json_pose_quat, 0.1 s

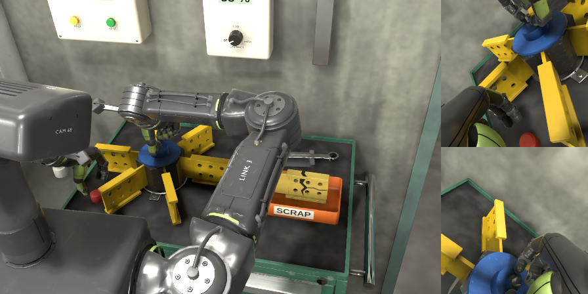R 528 3 1066, 1 0 -100, 100 -4 1, 12, tips 17 28 107, 18 66 108, 7 44 72, -10 40 62, -22 41 56. L 433 148 1017, 1 0 -100, -97 23 -1, 43, tips 15 -18 125, 24 -76 125, 6 -76 125, -10 -40 66, -21 -39 59. Base. Camera -324 -349 1762, 77 18 -62, 18 -98 -6
{"right": {"position": [0.528, 0.003, 1.066], "rotation": [0.001, 0.720, 0.694, 0.003], "gripper": 0.012, "thumb": [0.017, 0.028, 0.107], "index": [0.018, 0.066, 0.108], "middle": [0.007, 0.044, 0.072], "ring": [-0.010, 0.040, 0.062], "little": [-0.022, 0.041, 0.056]}, "left": {"position": [0.433, 0.148, 1.017], "rotation": [0.002, -0.619, 0.786, -0.003], "gripper": 0.043, "thumb": [0.015, -0.018, 0.125], "index": [0.024, -0.076, 0.125], "middle": [0.006, -0.076, 0.125], "ring": [-0.010, -0.040, 0.066], "little": [-0.021, -0.039, 0.059]}, "base": [0.000, 0.000, 0.000]}

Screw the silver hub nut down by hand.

{"right": {"position": [0.529, 0.003, 1.066], "rotation": [0.000, 0.546, 0.838, 0.003], "thumb": [0.017, 0.027, 0.107], "middle": [0.007, 0.044, 0.073], "ring": [-0.010, 0.040, 0.064], "little": [-0.022, 0.041, 0.057]}, "left": {"thumb": [0.015, -0.017, 0.124], "middle": [0.007, -0.075, 0.125]}}
